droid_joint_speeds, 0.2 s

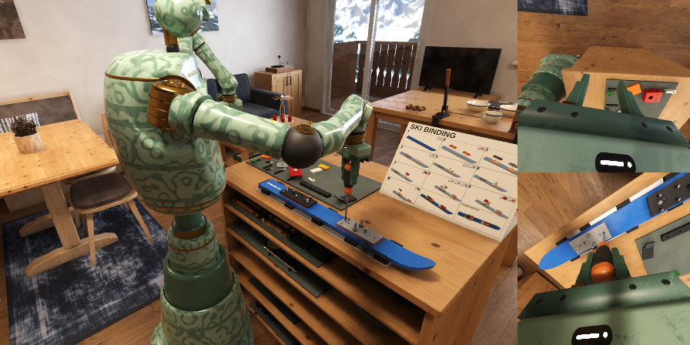R joints 76 32 -76 83 112 -113 72, 521 -181 204, 1 0 -100, -25 97 0, 29. L joints 11 122 -57 123 111 -41 -51, 209 522 184, 0 0 -100, 94 34 0, 50. Torso joints 438. Base. Camera 141 -987 653, 11 89 -44, 99 -15 -4

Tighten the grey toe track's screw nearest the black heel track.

[0.20, 0.01, -0.31, -0.02, 0.08, 0.25, 2.12, 0.81, 0.00, 0.00, 0.00, -0.01, 0.00, 0.00, 0.00, 0.54, 0.000, 0.000, 0.000, 0.00]
